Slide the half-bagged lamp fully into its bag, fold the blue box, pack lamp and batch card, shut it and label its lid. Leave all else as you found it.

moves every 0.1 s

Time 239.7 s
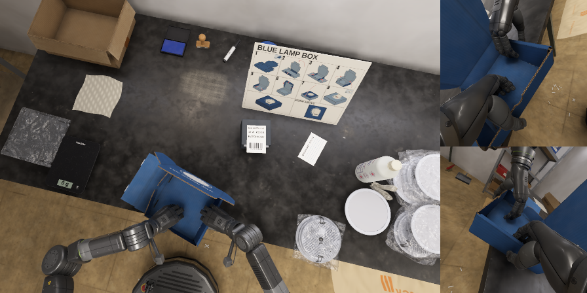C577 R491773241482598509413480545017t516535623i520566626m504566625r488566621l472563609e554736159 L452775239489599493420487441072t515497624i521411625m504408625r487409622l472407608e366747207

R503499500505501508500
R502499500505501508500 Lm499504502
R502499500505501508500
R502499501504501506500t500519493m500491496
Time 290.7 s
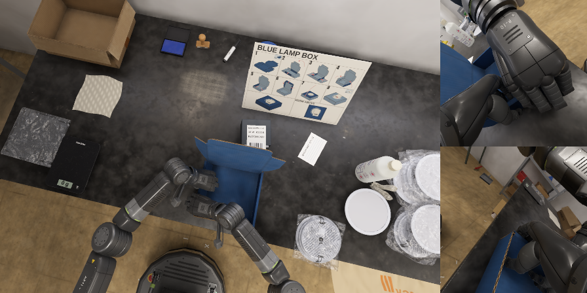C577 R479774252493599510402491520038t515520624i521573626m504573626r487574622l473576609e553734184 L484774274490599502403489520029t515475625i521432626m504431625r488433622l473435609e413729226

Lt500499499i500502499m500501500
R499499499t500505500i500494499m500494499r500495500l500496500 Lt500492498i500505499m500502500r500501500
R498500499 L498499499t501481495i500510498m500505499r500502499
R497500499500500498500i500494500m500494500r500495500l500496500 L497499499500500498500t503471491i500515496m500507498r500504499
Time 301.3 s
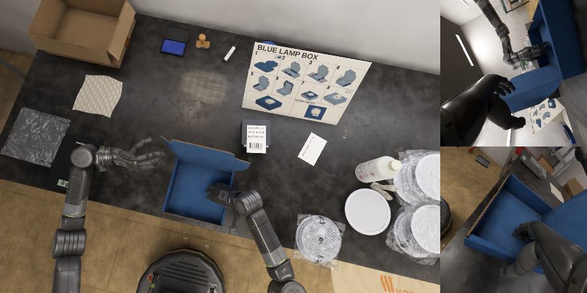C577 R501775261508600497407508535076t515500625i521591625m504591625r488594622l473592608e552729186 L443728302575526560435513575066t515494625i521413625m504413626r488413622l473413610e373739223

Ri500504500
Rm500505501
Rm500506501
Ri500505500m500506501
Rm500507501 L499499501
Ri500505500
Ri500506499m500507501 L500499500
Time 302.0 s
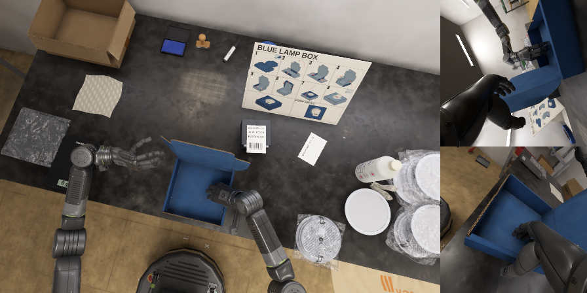C577 R501775261507600497407508535077t515500625i521592626m504592625r488594622l473592608e552729186 L443728302575526560435513575066t515494625i521413625m504413626r488413622l473413610e373739223

hold
Rm499508501 L505500501
Ri500504499 L513502505
Rm499509501 L519503507
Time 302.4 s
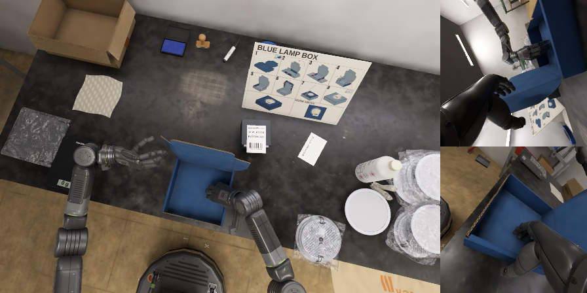C577 R501775261508600498407508535079t515500625i521597625m504591625r488594622l473592608e552729186 L446729304575526560435513575066t515494625i521413625m504413626r488413622l473413610e375738224

Ri499500500m499510501 L519503507
Ri500497501m499511502 L515502506500499500500
Ri500496501m499511502 L511501504
Ri500495501m499512502 L510501501500498500500
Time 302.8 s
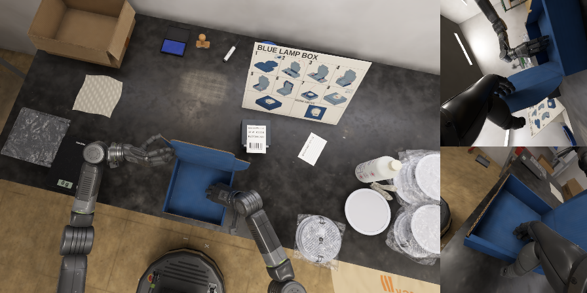C577 R501775261508600498407508535079t515500625i521596625m504591625r488594622l473592608e552729186 L452730306575526561435513575066t515494625i521413625m504413626r488413622l473413610e381737225

Ri500495501 L514500497500498500500
Rm499513501 L514500493500494500500
Ri500496500m498514501 L508500492500487500500
L501499491500482500500e472524485
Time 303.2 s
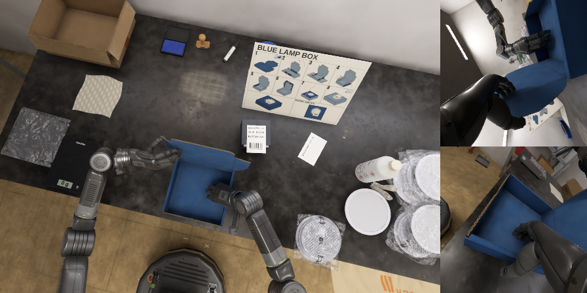C577 R501775261508600498407508535077t515500625i521593625m504591625r488594622l473592608e552729186 L456730304567526570426513566067t514495624i521413625m504413626r488412622l473413610e379742223

Ri500496500m498515501 L499499490500481500500t501499500
L500499490500482500500i500501500r500502500l500499499
L502499491500482500500t501494500i500503500m500502499r500506500l500504499
Rm498516500 L503499492500481500500t501490500i500505500m500503499
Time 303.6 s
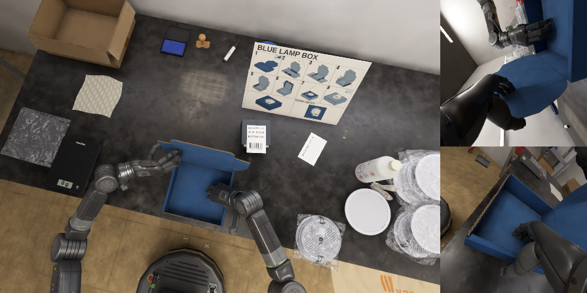C577 R501775260508600498407508535076t515500625i521591625m504591625r488594622l473592608e552729186 L455730301547526584412513546066t514495624i521415625m504413625r488414622l473416610e369748218

Ri500501500 L504499492500481499500
Rm498517500 L506500491500482499500t501492500r500504500
L508500491500482500500t501495500i500499500r500503500
Ri500502500 L511499490500482500500t501496500m500499500
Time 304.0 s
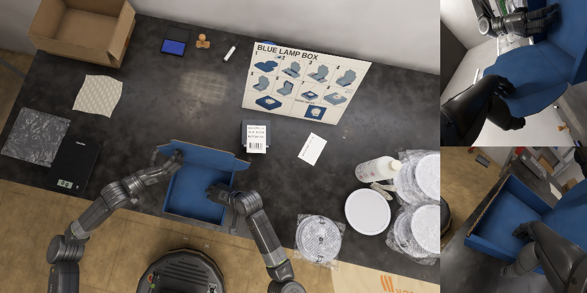C577 R501775261508600498407508535079t515500625i521591625m503595625r488594622l473592608e552729186 L456730299525525593403513522064t514495624i521418625m504415625r488419622l473417609e366749216

L513498488500483500500t501497500i500498500
Ri500502500m500512501 L513498487499487499500
Ri500501500m501508501 L514498485499495499500t501496500i500499500
Rm501505502 L512499486i500499500
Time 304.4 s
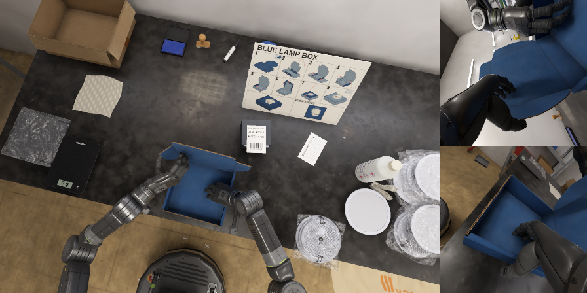C577 R501775261507600498407507535084t515500625i521593625m503603625r488594622l473592608e552729186 L460729294513525596401514510068t515498624i521416625m504414625r488419622l473417609e374757214

Rm501502502 L508499491i500497500m500499501r500493500l500494500
Rm502499502 Lt500493501
Rm502497502 L502500500t500492501
Rm502495502 Ll500499500
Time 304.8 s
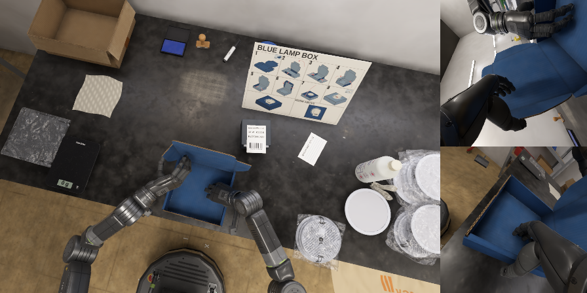C577 R501775261507600499407507535083t515500625i521593625m503603625r488594622l473593608e552730186 L461729292513525596401514510069t515497624i521413625m504413626r488413622l473411609e375757214

Rm502494501 Lt500491500
Rm502492501 Lt501491500
Rm502491501 Lt501491500
Rt500501500m502498501 Lt501492500
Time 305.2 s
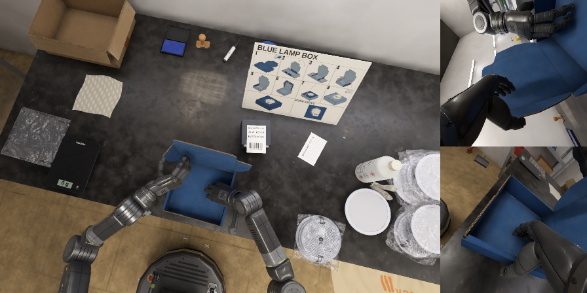C577 R501775261507600499407507535082t515499625i521593625m503600625r488594622l473593608e552730186 L461729292513525596401514510066t515494624i521413625m504413626r488412622l473411609e375757214

Rt500509501i500495501m501497501r500498500l500501500 L504500499500502501500t501492500
Rt501518501i500491501m501495501 L509500500500506501500
Rt501519500i500490500 L513501499500511501500
Rm501493501l500499500 L515501495499515501500
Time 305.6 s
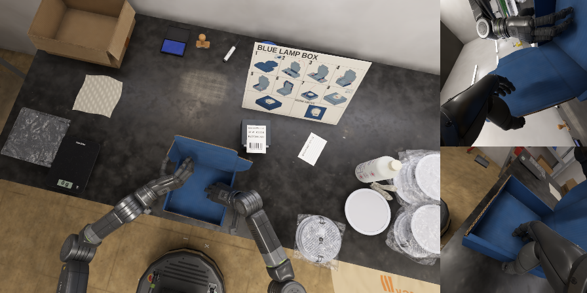C577 R501775261507600498407507535070t515510625i521589626m503601625r488592622l473593608e552730186 L465729292522525594403513520064t514493624i521413625m504413626r488412622l473411609e374755215

Rt500508499r500497500l500498501 L514502492499517500500
Rt500502500i500498500m501494501 L513500494499518500500
Rt500499500i500501500m501496501 L511500497499516500500
Rt500498500i500502500 L507499500t503494501
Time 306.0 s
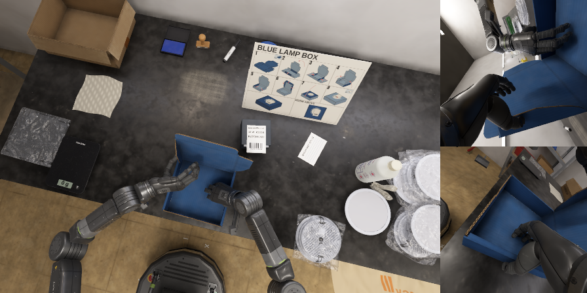C577 R501775261507600498407507535069t515509625i521585625m503599624r488589622l473592608e552730186 L470730290542526587409513540064t514492624i521413625m504413626r488412622l473411609e369747218

Rt500497500i500503500m501497501 L501500500500501500500
Rt500497500i500504500m501498501 L494500501500493500500
Rt500497500 L488500502500489500500t503496500
Rt501500500i500502500m501495501r500498500l500498501 L484500504500490500500
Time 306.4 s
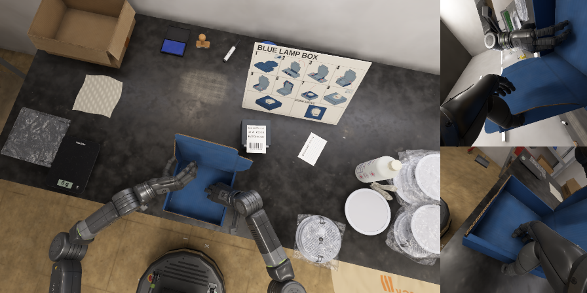C577 R501775261507600498407508535073t515505625i521586625m503600624r488589622l473591608e552730186 L467730290535526590406513532061t515489625i521413625m504413626r488412622l473411609e369748218

Rl500497501 L483500506500494500500t503499500
Rt500501500m501496501 L482499508500499499500
L483499508500502499500t502501500
L483499509500505500500t501501500
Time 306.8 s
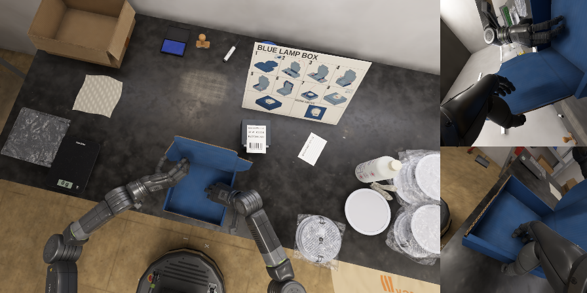C577 R501775261507600498407508535072t515506625i521585625m503599624r488587622l473589609e552730186 L461730293534525591406514531061t517490625i521413625m504413626r488412622l473411609e364747216

Rt500499500 L486499508500505500500t499503500
Ri500503500 L491498505t498503500
hold
hold
hold
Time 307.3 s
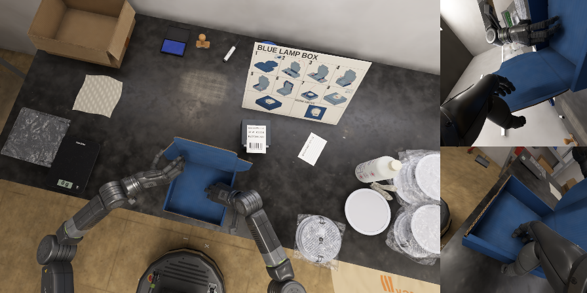C577 R501775261507600498407508535073t515505625i521585625m503599624r488587622l473589609e552730186 L458729295537525589407514535064t516492625i521413625m504413626r488412622l473411609e361745216

hold
hold
L501500499
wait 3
R505486497502499497500e505489498 L493499480499500501500t499506500i500495500m500495500r500495500l500496499
R508466498506498497500e511482495 L488499463496500502500t499507500i500493500m500493500r500494500l500494498
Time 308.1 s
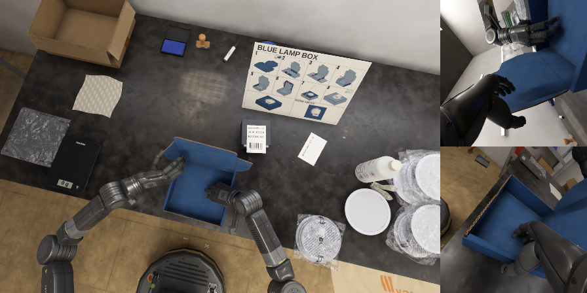C577 R501775261508600498407508535073t515505625i521587625m504598625r488587622l473589609e553729186 L457730293537526589407514535066t516493625i521412625m504412626r488411622l473410609e360745216

R510452500513496498500t500496500i500506500r500507500l499506498e516480490 L487501462491499504500l500496499
R508457501517495499500m500497500 L493505474486498506500l500498499
R510464503520494500500 L498507487483497508500
R511469505520495500500l500502499 L501510493482497508500
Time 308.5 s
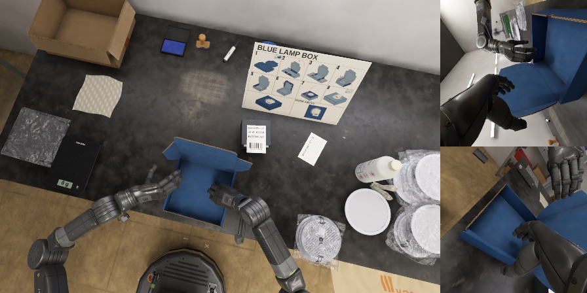C577 R505758262509598520405502530077t515501625i521592625m504594625r488594622l472594607e559723181 L454732282533543584406512530078t515499625i521407625m504406626r488407622l473405607e355743214

R512472505521495500500i500501500 L502511496481497508500
R512475505521495500500 L501511495482497508500
R512479504520494500500 L501510495482498508500
R513481505520494500500 L501510495482498508500
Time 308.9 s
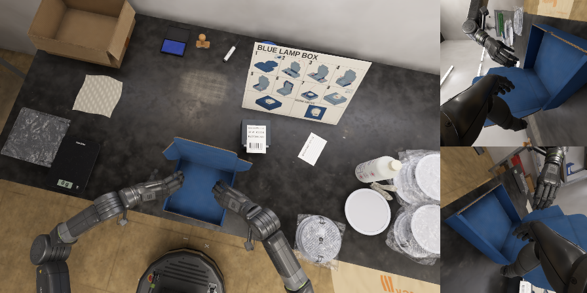C577 R510748266506588547403495523078t515501625i521593625m504593625r488594622l473592608e565724174 L454738280524565572403509524078t515499625i521407625m504406626r488407622l473405607e359739218

R513483506520494500500 L502510496482497507500
R513484507521495500500 L502511496482497507500
R513484506521495500500e509508484 L501511496482497508500
R513484506520494501500e507508485 L501511496482498508500
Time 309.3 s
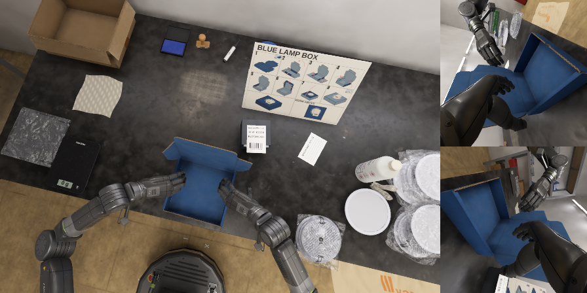C577 R515741270501572570401489513078t515501625i521593625m504593625r488594622l473592608e569727167 L454743278514583554402504519078t515499625i521407625m504406626r488407622l473405607e365735222

R514484507521494500500 L501511496482497508500
R514483508521495500500 L501511497482497508500
R513485507521495500500 L501512496482497508500
R513484507521494500500 L501512497482497508500
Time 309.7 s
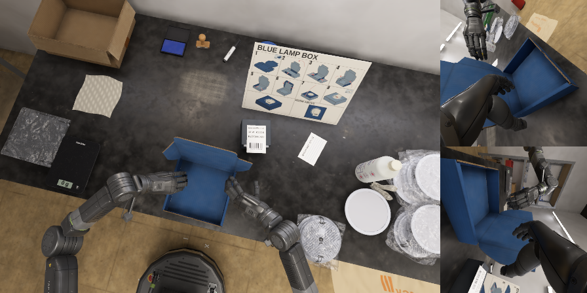C577 R520734273495549587401486502078t515501625i521593625m504593625r488594622l473592608e571732163 L455749276503595532401498515078t515499625i521407625m504406626r488407622l473405607e373731225

R514485508521494500500 L501512497482497507500
R512485508519495500500 L501515497482498507500
R508490505513497500500 L501525496484498507500
L502536496488498506500
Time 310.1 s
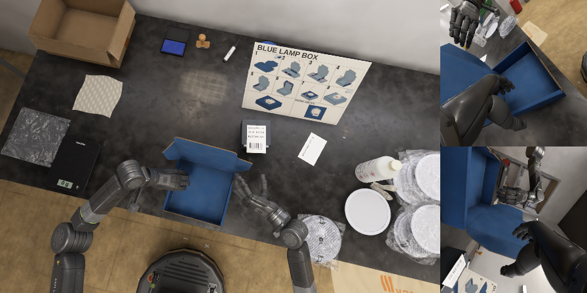C577 R525728277489527596401486492078t515501625i521593625m504593625r488594622l473592608e568739162 L455755274493599508401492513078t515499625i521407625m504406626r488407622l473405607e381729227

L504547496493499503500
L504548498
L505541497500500500500e503517496
L504529498
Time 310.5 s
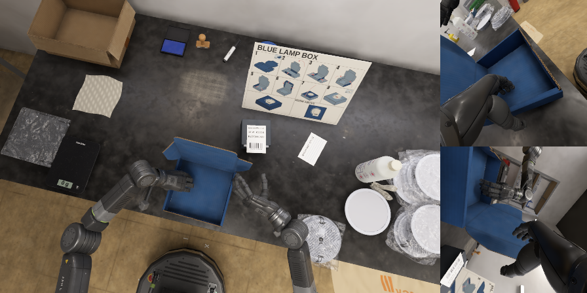C577 R525728277489526596401487492078t515501625i521593625m504593625r488594622l473592608e568740162 L457774273490599501401490513078t515499625i521407625m504406626r488407622l473405607e384737226

L503514498
L499509499
Lm499497500
Lm499496500
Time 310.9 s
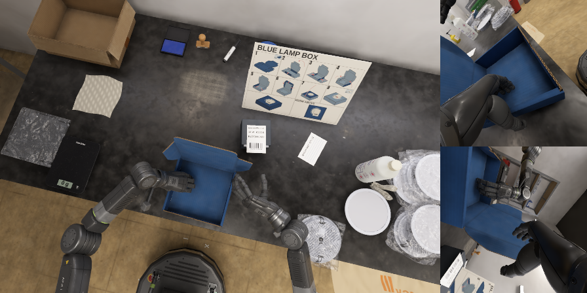C577 R525728276488526596401487492078t515501625i521593625m504593625r488594622l473592608e568740162 L458775273492600502401492512076t515499625i521408625m505409625r488407622l473405607e384738225

Lm499496501
Lm499496501
Li500498500m499495501
R499498500 Li500497500
hold
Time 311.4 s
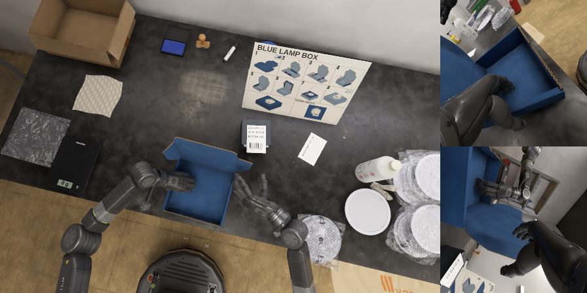C577 R525728277489526596401487492078t515501625i521593625m504593625r488594622l473592608e568740162 L458775273493600502401492513076t515499625i521408625m504409625r488407622l473405607e384738225

R500498500 Lm499494501
hold
Li500497500m499494501
Li501496500m499493501
R498500504t500503500i500495500m500495500r500495500l500497501
R496502511 Lm499493501
R494503516m500495500
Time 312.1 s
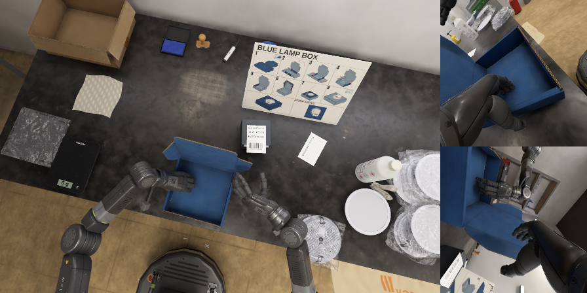C577 R524728278489526596401487492072t515503625i521590625m504590625r488591622l473589609e567740164 L458775273493600502401492512077t515499625i521407626m504408625r488407622l473405607e384738225

R493504518500501500500t500503500i500497500m500497500r500497500 Lm499493501
R494503516 Lm498492501
R496502512t500503500 Li500496499
R497501509t500504500i500497500m500498500
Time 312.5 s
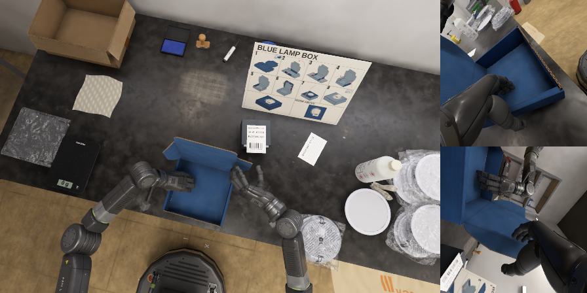C577 R522729285489526596401487493067t515505625i521587625m504587625r488588622l473587610e563740170 L458775273493600502401493513077t515499625i521407626m504408625r488407622l473405607e384738225

R498501507t500500499i500499500m499500500e497497505
R494501506500501500500t500502500i500498500m500499500
R487499504500503500500t500499500i500501500m500501500 Li500502500m498490501
R482500501500507500500 Li500503501
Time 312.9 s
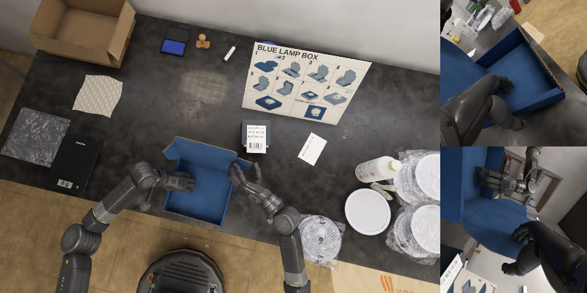C577 R520730287491526596401486494064t515507625i521585625m504586625r488588622l473587610e562739171 L458775273492600502401492513078t515499625i521404625m504409625r488407622l473405607e384738225

R485499498500513499500
R490499496500516499500i500501500 Li500503501m498489502
R492498495500515500500t500502500
R491499495500513501500t500502500i500499500r500498500l499501500 Li500504500
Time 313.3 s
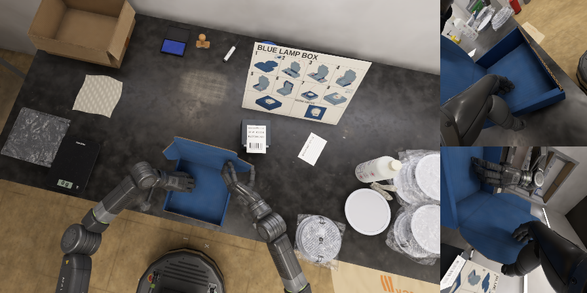C577 R516730286509526596402488513068t515504624i521586625m504587625r488588622l473588610e566734169 L458775273493600502401492513078t515500625i521406626m504406625r488407622l473405607e384738225

R489499496500514501500t501506500i500497500m500499500r500493500l499496500 Li500502500m498491501
R488499498500516500500t501512500i500495500m500498500 Li500500499
R487498499500516501500t501514500i500495500 Li500498500
R484498497500514501500m500498500l500499499 Lm498494501
